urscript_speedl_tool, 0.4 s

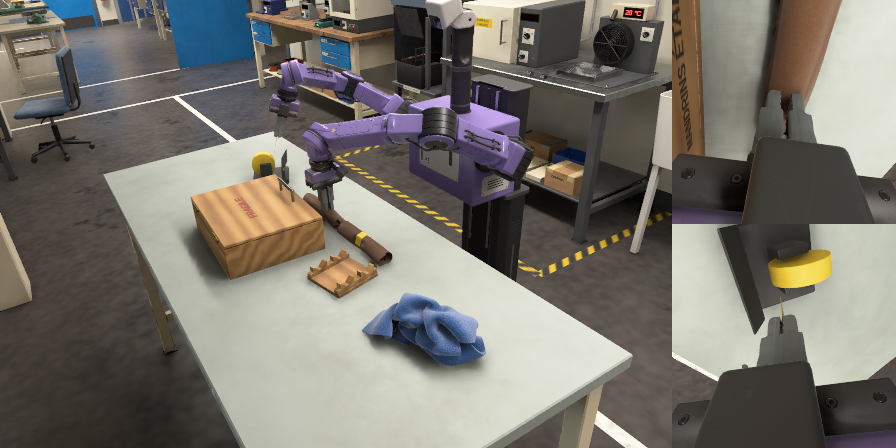R -245 606 1766, -34 94 -3, -94 -34 -8, 1. L -80 719 1415, 3 100 2, 86 -4 50, 8. Base. Camera 1644, -4 48 87, 100 8 0

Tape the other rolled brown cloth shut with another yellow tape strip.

speedl(in_tool([0.000, 0.000, 0.000, 0.00, 0.00, 0.00]), a=5) # right
rq_move(255) # right
speedl(in_tool([-0.001, -0.023, 0.000, -0.04, 0.00, 0.00]), a=5) # left
rq_move(230) # left
set_base([0.000, 0.000, 0.000])
